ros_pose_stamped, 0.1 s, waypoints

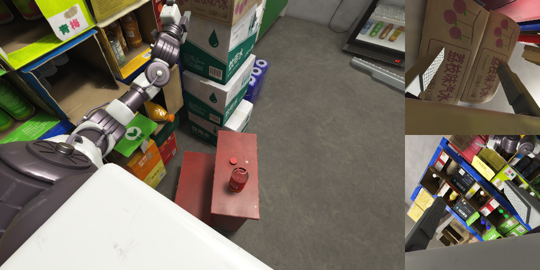R 455 -33 1176, 38 92 -7, -56 17 -81, 104. L 722 498 1000, 91 32 27, -31 8 95, 94. Camera 115 39 1297, 48 30 -83, 53 -85 0
right_pose: {position: {x: 0.4550, y: -0.0327, z: 1.1755}, orientation: {x: -0.640, y: 0.354, z: 0.075, w: 0.678}}
right_gripper: {position: 0.1040}
left_pose: {position: {x: 0.7222, y: 0.4984, z: 1.0001}, orientation: {x: 0.306, y: 0.523, z: 0.607, w: 0.515}}
left_gripper: {position: 0.0940}

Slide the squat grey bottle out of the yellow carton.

right_pose: {position: {x: 0.4547, y: -0.0332, z: 1.1762}, orientation: {x: -0.581, y: 0.445, z: 0.172, w: 0.660}}
left_pose: {position: {x: 0.7060, y: 0.5177, z: 0.9735}, orientation: {x: 0.157, y: 0.575, z: 0.602, w: 0.531}}
